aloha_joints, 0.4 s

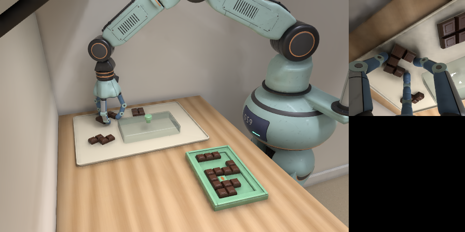R joints 17 53 72 3 51 -140, 586 -178 20, -1 2 -100, -52 85 2, 53, tips 0 -54 147, 21 12 147, -21 12 147. Torso joints 310. Base. Camera 670 684 484, -32 -82 -48, -94 35 2
[0.295, 0.930, 1.250, 0.055, 0.890, -2.445, 0.37, 0.000, -0.054, 0.147, 0.021, 0.012, 0.147, -0.021, 0.012, 0.147, 0.310, 0.000, 0.000, 0.000]

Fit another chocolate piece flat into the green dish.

[0.295, 0.929, 1.252, 0.055, 0.887, -2.446, 0.24, 0.000, -0.041, 0.147, 0.021, 0.012, 0.146, -0.021, 0.013, 0.147, 0.310, 0.000, 0.000, 0.000]
